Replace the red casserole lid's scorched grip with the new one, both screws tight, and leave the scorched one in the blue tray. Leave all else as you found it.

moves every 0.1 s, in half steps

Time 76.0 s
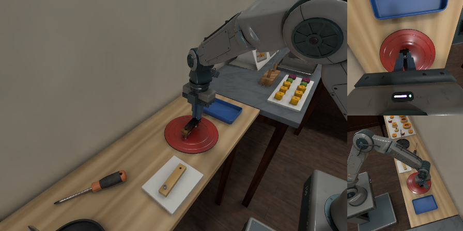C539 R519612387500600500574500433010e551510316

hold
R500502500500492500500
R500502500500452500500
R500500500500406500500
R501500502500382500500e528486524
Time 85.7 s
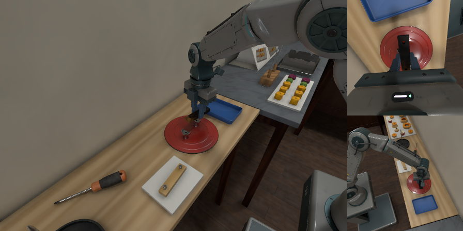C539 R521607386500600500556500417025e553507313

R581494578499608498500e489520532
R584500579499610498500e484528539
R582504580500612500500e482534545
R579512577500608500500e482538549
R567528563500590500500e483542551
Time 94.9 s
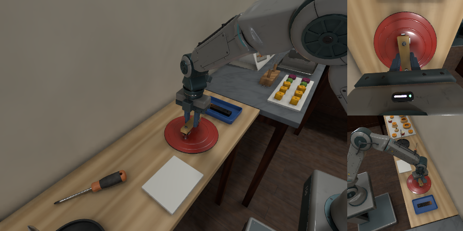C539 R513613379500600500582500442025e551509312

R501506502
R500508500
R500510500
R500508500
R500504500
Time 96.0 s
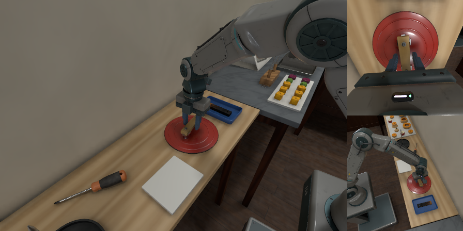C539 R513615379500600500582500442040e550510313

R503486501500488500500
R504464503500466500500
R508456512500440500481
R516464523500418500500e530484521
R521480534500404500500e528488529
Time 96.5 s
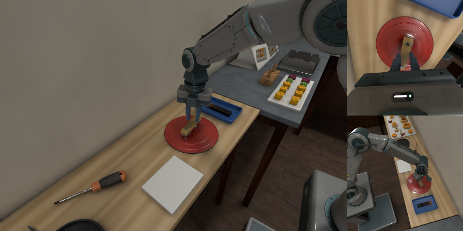C539 R515608381500600500598500478021e556506315

R527492536500398500500e534490541
R521498530502418499500e534490541
R511500517502458499500e521494525
Re508498507
hold
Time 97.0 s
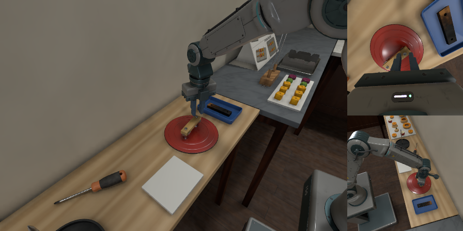C539 R519607387500600500594500533021e562504322

hold
R500506500
R499516498
R499522498e503504514
R500520500
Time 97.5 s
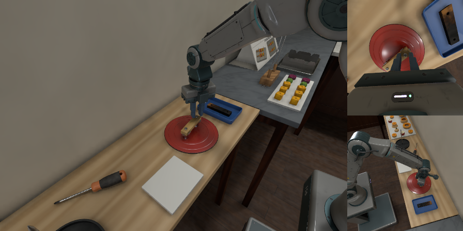C539 R519609387500600500595499533021e561505323

R503512501
hold
hold
hold
R500500500498550501479
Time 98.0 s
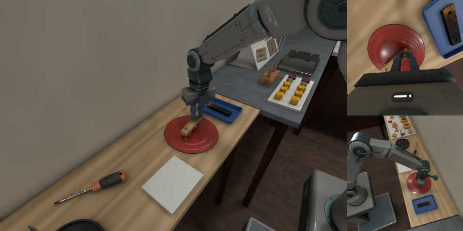C539 R519611387500600500595500533021e562505324

R499500498498600501500
R499500498500622500500
R500500500500624500500e469512473
R500500500500624500500
R500500500500624500500
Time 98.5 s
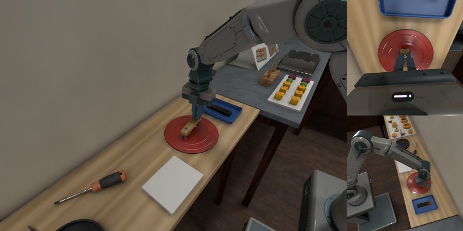C539 R519611387500600500577500437010e555508319

R499500498500624500500e468516476
R499500498500624500500
R499500498500624500500e465522475
R499500498498624501500
R499500498498622501500e465526475
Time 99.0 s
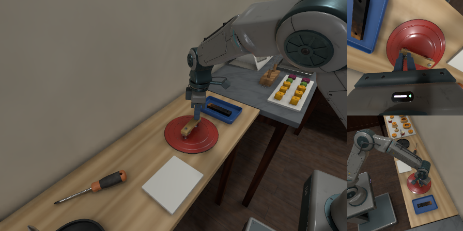C539 R519612387500600500476500403010e547512313

R499500498498622501500
R499500498499624498500
R499502498497624499500e465532479
R499502498498624501500
R499502498500624500500
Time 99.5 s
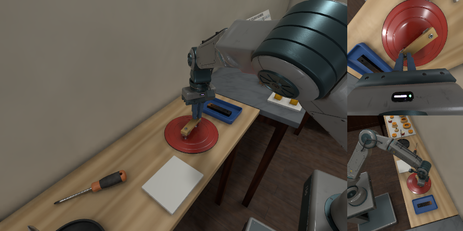C539 R519612387500600500402500479010e538520307

R499502498500624500500e468538480
R499502498498622501500
R499500498497622499500e470540484
R497500499497624499500
R497500499499624498500e472540485
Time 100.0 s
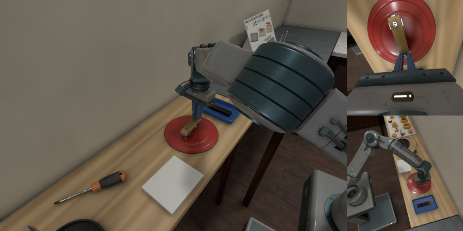C539 R519612387500600500430500572010e531529302

R497500499500624500500
R496500497500624500500e478538487
R496500497500624500500
R497500499500624500500e480538492
R499500498498624501500
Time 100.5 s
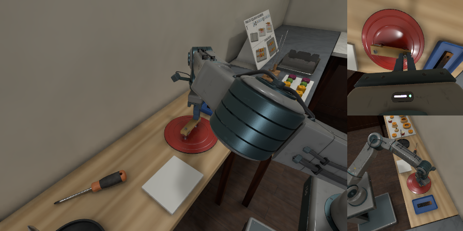C539 R519612387500600500545500589010e525539299

R499500498498622501500e484536495
R499500498498606501511
R499500498500524500500
R500502500500434500500e508482503
R503502501500386500500
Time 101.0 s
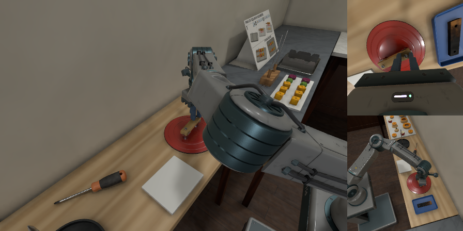C539 R519612387500600500578500563021e523543299

R503500501500376500500e514468506
R503500501501376502500
R501500502503378501500e520464508
R501500502502376499500
R500500500500376500500e521466512
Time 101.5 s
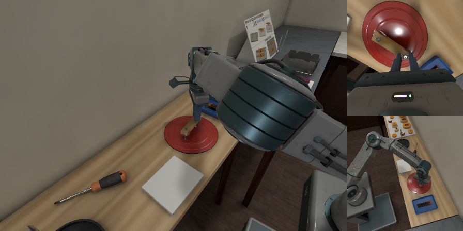C539 R519612387500600500478500598021e528533301

R500500500500376500500
R500500500501376502500e524464513
R500500500501376502500
R500500500500376500500
R500500500502376499500e529466517
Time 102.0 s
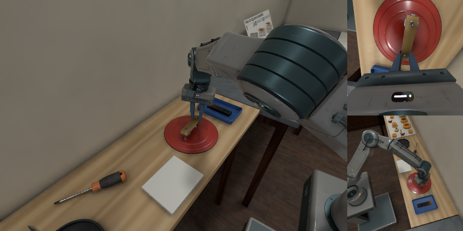C539 R519612387500600500402500522021e535523305

R501500502502376499500
R502500499500376500500e529470519
R502500499500376500500
R500500500500378500500
R500500500500378500500e532474524
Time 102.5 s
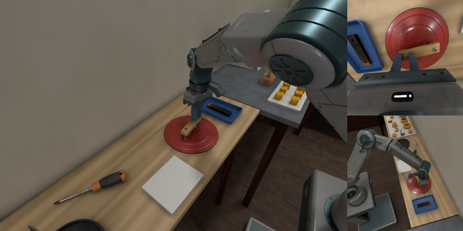C539 R519612387500600500438500422021e544515310

R501500502500376500500
R500500500501376502500e529478523
R500500500501376502500
R500500500500376500500
R501500502500376500500
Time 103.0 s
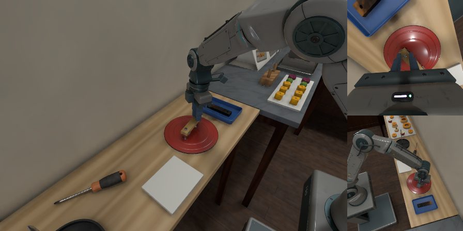C539 R519612387500600500543500410020e552509317

R501500502500376500500e527486522
R500500500500376500500
R500500500500378500500
R501500502501378502500
R501500502501384502500
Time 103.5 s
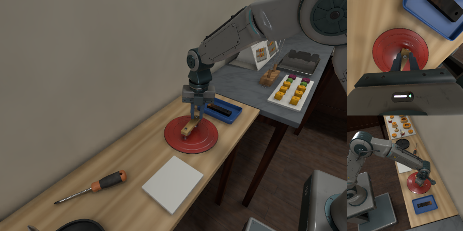C539 R519612387500600499600500500021e560506324

R500500500500426500500
R500500500500472500500
hold
hold
R501498497
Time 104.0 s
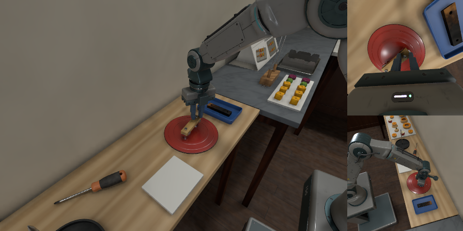C539 R519612387500600500595500532021e562505326

R499498498500508500479
R499498498500550500500
R500500500500596500500
R500500500500620500500
R500500500500624500500
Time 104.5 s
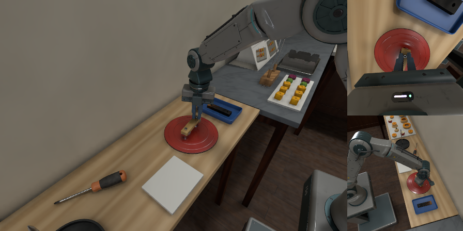C539 R519612387500600500594500465010e560506323

R500500500500624500500
R500500500500622500500e470514475
R500500500500622500500
R500500500499624498500
R499500498497624499500e467518474
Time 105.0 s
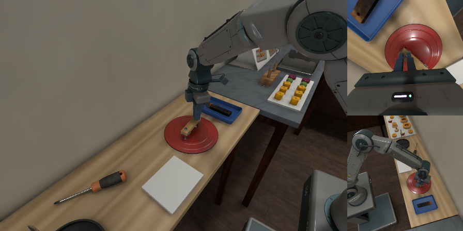C539 R519612387500600500510500400010e552509317

R501500497498624501500
R501500497500624500500
R501500497499624498500e464526473
R501500497497624499500
R499500498498624501500e465530475
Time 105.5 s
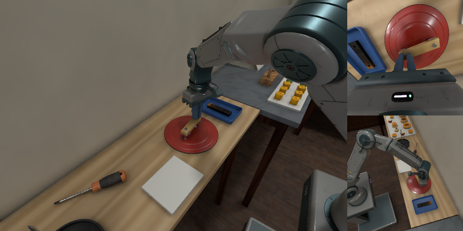C539 R519612387500600500421500439010e544515310

R499500498500622500500
R499500498499622498500
R499500498498624501500e467536479
R499500498498624501500
R498500496500624500500
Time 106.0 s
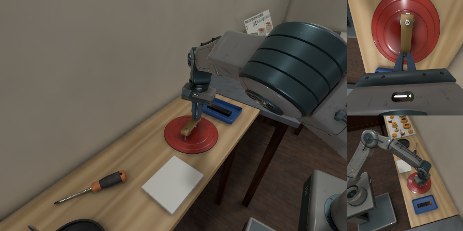C539 R519612387500600500416500555010e535524304

R498500496500624500500e471536483
R498500496498624501500
R498500496498622501500e473540487
R499500498498622501500
R497500499497624499500
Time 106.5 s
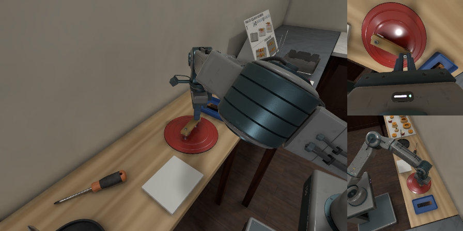C539 R519612387500600500512500599010e528533300

R497500499497624499500e478540491
R497500499500624500500
R497500499500624500500
R499500498500608500511e487532496
R499500498500524500500
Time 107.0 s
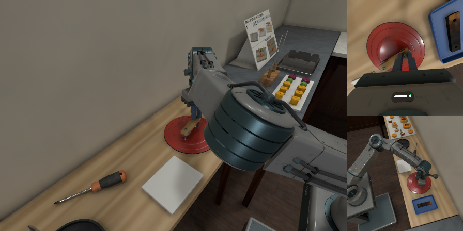C539 R519612387500600500591500542021e523543298

R499500498500434500500e508482503
R503498501500386500500
R504500503500376500500e518464509
R501500502501376502500
R501500502501376502500e521466510
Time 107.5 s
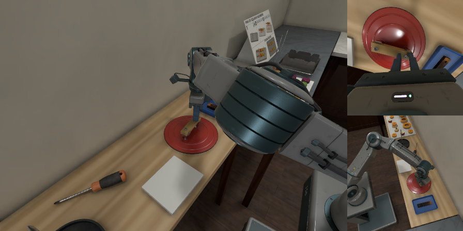C539 R519612387500600500512500599021e527535300

R503500501500376500500
R502500499502376499500
R500498500500376500500e524462513
R500500500500376500500
R498500501500376500500
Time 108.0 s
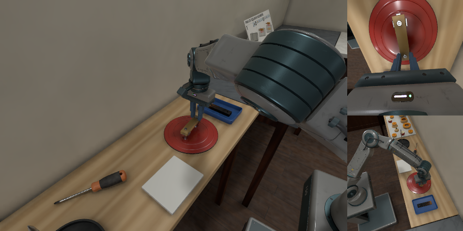C539 R519612387500600500415500553021e533526304

R500498500501376502500e530466516
R503498501501376502500
R502500499500376500500
R500500500502376499500e530468521
R500500500502376499500
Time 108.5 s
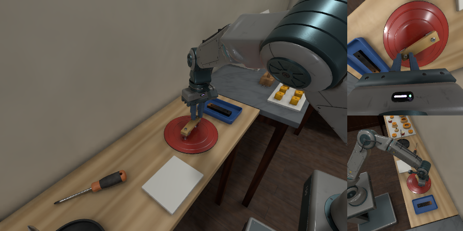C539 R519612387500600500415500447021e542516309

R500500500500376500500e531474522
R501498502500378500500
R501498502500378500500
R500498500500376500500e531478522
R500500500500376500500
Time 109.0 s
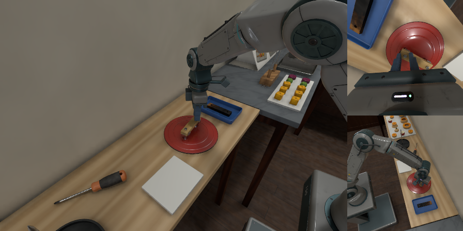C539 R519612387500600500500500400021e550510315

R500500500500376500500
R500498500501376502500e531484522
R503498501501376502500
R500500500500378500500
R500500500500378500500
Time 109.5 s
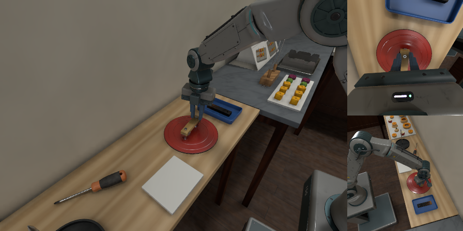C539 R519612387500600499594500467021e558506322

R500500500500376500500e524492521
R502500499502384499500
R500500500502426499500
R501500502500472500500
hold
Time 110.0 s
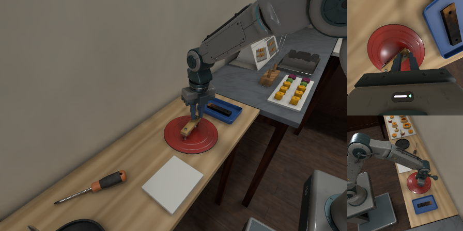C539 R519612387500600500595500533021e563505326

R499500498
hold
hold
hold
R498500501500508500479
R497500499500550500500
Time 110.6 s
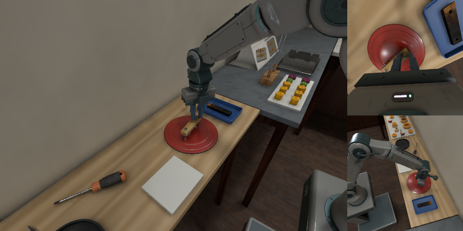C539 R519612387500600500595500530010e563505326

R500500500500594500500
R500500500499618503500
R499500498500624500500
R499500498500624500500
R499500498500624500500e469512473
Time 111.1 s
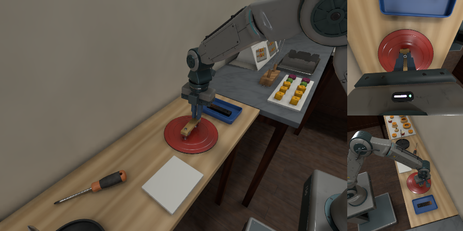C539 R519612387500600500577500437009e558506321

R499500498498624501500
R499500498498624501500
R499500498500624500500e467520474
R499500498499624498500
R499500498499624498500
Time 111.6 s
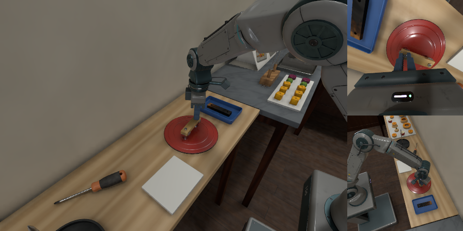C539 R519612387500600500487500401009e550511314

R499500498498622501500e465524475
R499500498498622501500
R497500499500624500500
R497502499500624500500e466530477
R497502499500624500500
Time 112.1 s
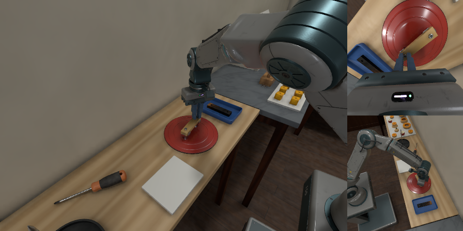C539 R519612387500600500402500479009e541517308

R497502499498624501500
R497502499498624501500e467536479
R497502499500622500500
R497500499500622500500
R497502499498624501500e472538485
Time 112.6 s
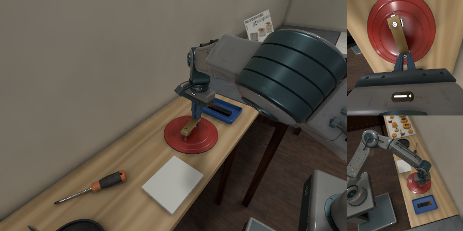C539 R519612387500600500439500579009e533526303

R497500499498624501500
R497500499500624500500e473542487
R497500499500624500500
R499500498498624501500
R499500498498624501500e480538492
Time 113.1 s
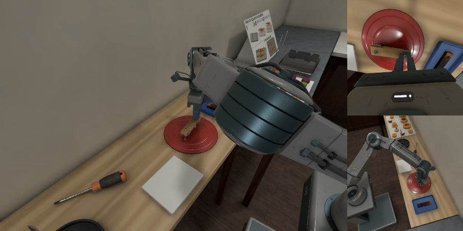C539 R519612387500600500535500594009e527536300

R499500498498624501500
R499500498499614498500
R499500498499574498500e489522496
hold
hold
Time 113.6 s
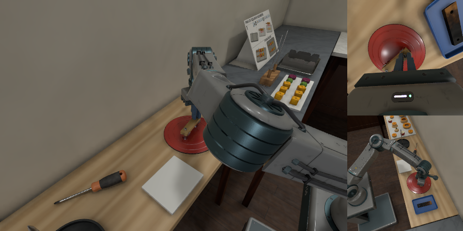C539 R519612387500600500595500532009e523543298

hold
R499498498498500501512
R498494496498494501500
R496484491500468500500
R493478486500438500500e512474487
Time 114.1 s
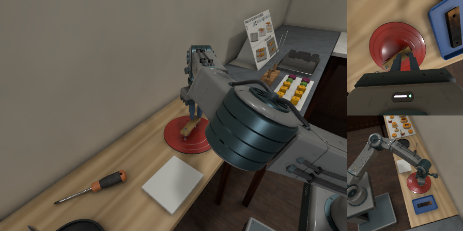C539 R518610386500600500592500540021e524541298

R491482487500408500500e515468490
R493492490500388500500e518464496
R495498494501380502500e521460501
R496498491501378502500e522460500
R496498491500378500500e523460502
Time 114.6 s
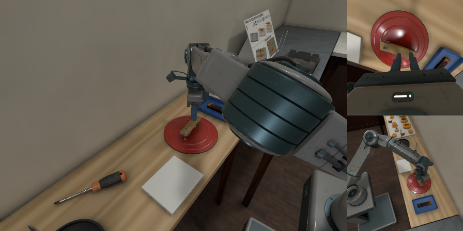C539 R516608383500600500518500598021e529532297

R495498489500376500500e524460504
R493498490500376500500e527460504
R493498490501376502500e529460508
R494498492501378502500e530462510
R496498491502378499500e530462512
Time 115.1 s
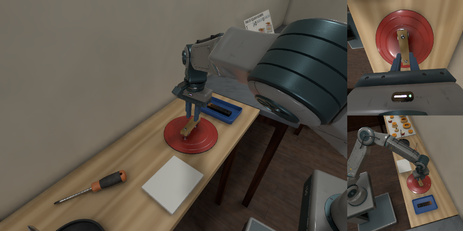C539 R514607380500600500414500550021e536522298

R495498489502376499500e531464513
R493498490500376500500e532466515
R494500492500378500500e531468518
R493500490500378500500e531470518
R495498489500376500500e531472518
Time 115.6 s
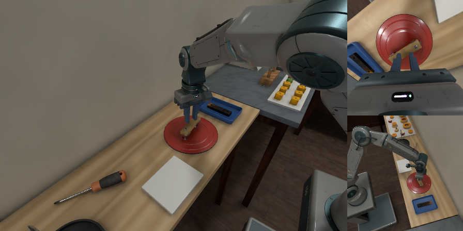C539 R512607377500600500417500444021e544513303

R493498490500376500500e532474520
R494500492501378502500e530476521
R494500492501378502500e530478521
R495500489500376500500e529482521
R493498490502376499500e526484521
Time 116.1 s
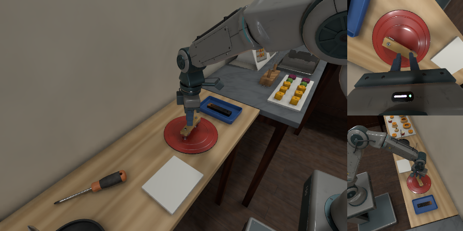C539 R511607375500600500514500401021e552507308

R493498490500378500500e526484521
R493500490500378500500e524486521
R494500492500376500500e524488521
R493500490500376500500e523490520
R493498490500378500500e523490520
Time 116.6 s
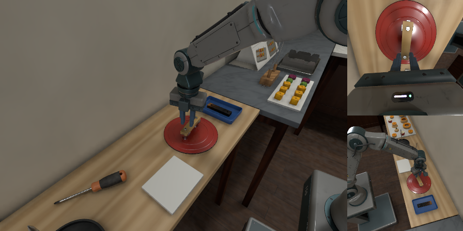C539 R509607372500600500595500469021e558504314

R494500492500378500500e521492519
R494500492500378500500e521492519
R496500491500386500500e522492522
R496500493500426500500e518494518
R499500498
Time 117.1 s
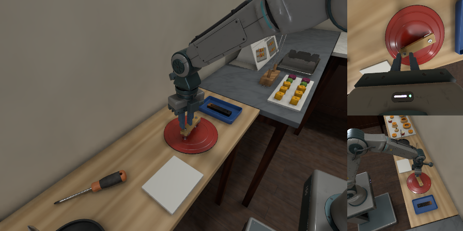C539 R507607370500600500584500554021e563502319

R500500500500496500500
hold
R500502500
R499510498
R499518498
R499522498e500506513
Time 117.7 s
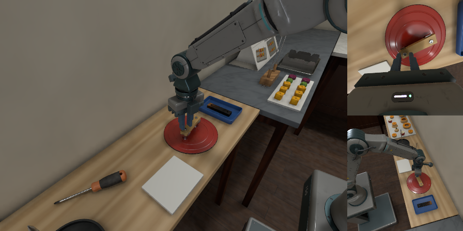C539 R507609370500600500584500554021e563502319

R500520500e504504516
R501512502
R500504500501500502500
hold
hold
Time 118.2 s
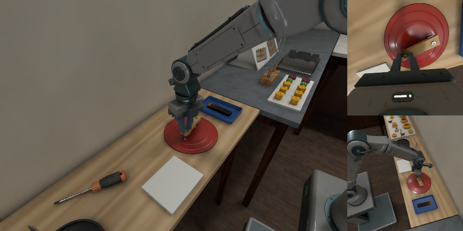C539 R507612370500600500584500554021e563503322

R500498500500550500479
R500500500500600500500
R499500498498622501500
R500500500498622501500e477508471
R500500500500624500500
